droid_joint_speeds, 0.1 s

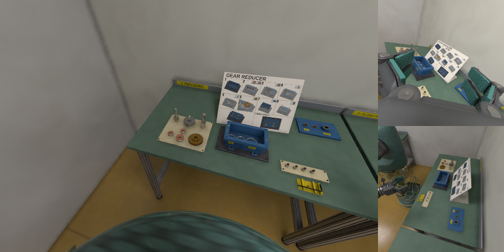R joints 130 125 65 128 137 44 -58, 494 -495 314, 72 68 -10, 69 -72 7, 112. Torso joints 675. Base. Camera 128 18 667, 68 16 -72, 24 -97 0

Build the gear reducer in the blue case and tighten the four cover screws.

[-0.21, -0.15, 0.05, 0.20, -0.35, -0.19, 0.19, 0.36, 0.001, 0.000, 0.000, 0.00]
